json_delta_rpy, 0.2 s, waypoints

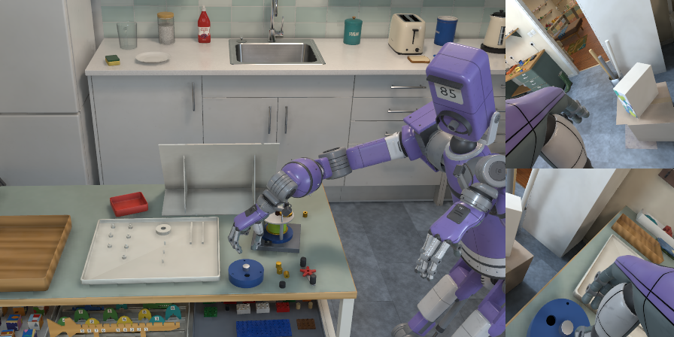R 655 -145 111, 0 0 -100, 100 -8 0, 31, tips 15 24 124, 23 70 126, 7 70 125, -10 40 66. L 362 385 397, 0 0 -100, -94 -34 0, 96, tips 15 12 123, 21 -106 124, 4 -106 125, -13 -107 122. Base. Camera 1018 1305 1169, -22 -86 -47, -97 24 2

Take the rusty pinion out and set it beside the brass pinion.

{"right": {"position": {"x": 0.2, "y": 0.0, "z": 3.7}, "rotation": {"roll": 0.0, "pitch": 0.1, "yaw": 0.1}, "grip": 0.33, "thumb": {"thumb_x": 0.1, "thumb_y": -0.7, "thumb_z": 0.1}, "index": {"index_x": 0.0, "index_y": 0.3, "index_z": 0.0}, "middle": {"middle_x": 0.1, "middle_y": 0.3, "middle_z": 0.1}, "ring": {"ring_x": 0.0, "ring_y": 0.0, "ring_z": 0.1}}, "left": {"position": {"x": -0.1, "y": 0.0, "z": 0.1}}, "base": {"forward": -0.1, "left": 0.0, "turn_left": 0.0}}
